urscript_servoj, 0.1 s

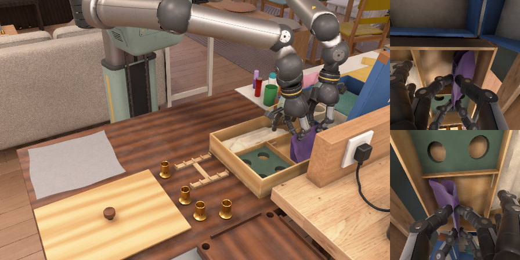R joints 99 -8 -117 47 -58 24 -15, 693 79 904, 16 21 -96, -97 23 -11, 0, tips 0 -12 146, 23 80 144, 0 5 148, -23 80 144. L joints 104 16 -126 56 -57 33 -56, 711 160 905, 7 -19 -98, 97 -24 11, 0, tips 0 9 146, 23 -80 144, 0 -9 147, -23 -80 144. Torso joints 698. Base. Camera 1141 -753 1505, -62 56 -55, 67 74 0
servoj([1.7273, -0.1344, -2.0456, 0.8168, -1.0104, 0.4137, -0.2572]) # right
rq_move(255) # right
set_thumb([0.000, -0.012, 0.146]) # right
set_index([0.023, 0.080, 0.144]) # right
set_middle([0.000, 0.005, 0.148]) # right
set_ring([-0.023, 0.080, 0.144]) # right
servoj([1.8067, 0.2723, -2.2022, 0.9778, -0.9974, 0.5809, -0.9858]) # left
rq_move(255) # left
set_thumb([0.000, 0.009, 0.146]) # left
set_index([0.023, -0.080, 0.144]) # left
set_middle([0.000, -0.009, 0.147]) # left
set_ring([-0.023, -0.080, 0.144]) # left
set_torso([0.698])
set_base([0.000, 0.000, 0.0000])

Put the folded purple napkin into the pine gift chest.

servoj([1.7166, -0.1231, -2.0345, 0.8387, -1.0103, 0.4072, -0.2489]) # right
set_thumb([0.000, -0.004, 0.143]) # right
set_index([0.023, 0.079, 0.144]) # right
set_middle([0.000, -0.007, 0.142]) # right
servoj([1.8000, 0.2758, -2.2057, 0.9886, -1.0047, 0.5808, -0.9847]) # left
set_thumb([0.000, 0.000, 0.142]) # left
set_middle([0.000, 0.004, 0.142]) # left
set_ring([-0.023, -0.079, 0.144]) # left
set_base([0.000, 0.000, -0.0003])
